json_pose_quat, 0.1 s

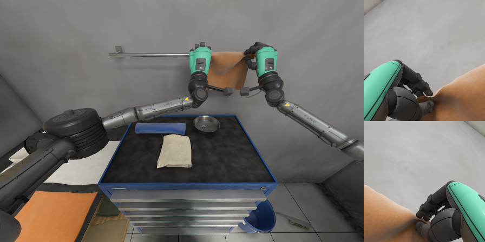R 659 -272 492, 99 14 -2, 2 0 100, 5, tips 14 35 124, 21 53 125, 4 57 126, -12 56 122, -28 50 109. L 659 -94 491, 99 -13 -3, -3 1 -100, 6, tips 15 -34 125, 22 -54 125, 4 -56 125, -13 -54 121, -28 -51 109. Base. Head 0 36. Camera 95 0 580, 79 0 -61, 0 -100 0
{"right": {"position": [0.659, -0.272, 0.492], "rotation": [0.458, 0.470, 0.540, 0.527], "gripper": 0.005, "thumb": [0.014, 0.035, 0.124], "index": [0.021, 0.053, 0.125], "middle": [0.004, 0.057, 0.126], "ring": [-0.012, 0.056, 0.122], "little": [-0.028, 0.050, 0.109]}, "left": {"position": [0.659, -0.094, 0.491], "rotation": [0.459, -0.471, 0.541, -0.523], "gripper": 0.006, "thumb": [0.015, -0.034, 0.125], "index": [0.022, -0.054, 0.125], "middle": [0.004, -0.056, 0.125], "ring": [-0.013, -0.054, 0.121], "little": [-0.028, -0.051, 0.109]}, "base": [0.000, 0.000, 0.000], "head": [-0.001, 0.629]}

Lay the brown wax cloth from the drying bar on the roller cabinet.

{"right": {"position": [0.663, -0.272, 0.489], "rotation": [0.456, 0.472, 0.541, 0.526], "gripper": 0.000, "thumb": [0.017, 0.053, 0.118], "index": [0.020, 0.044, 0.122], "middle": [0.004, 0.050, 0.123], "ring": [-0.012, 0.052, 0.121]}, "left": {"position": [0.662, -0.093, 0.489], "rotation": [0.457, -0.473, 0.542, -0.523], "gripper": 0.000, "thumb": [0.017, -0.054, 0.118], "index": [0.021, -0.044, 0.122], "middle": [0.004, -0.051, 0.123], "ring": [-0.013, -0.052, 0.121], "little": [-0.028, -0.052, 0.109]}, "head": [-0.003, 0.629]}
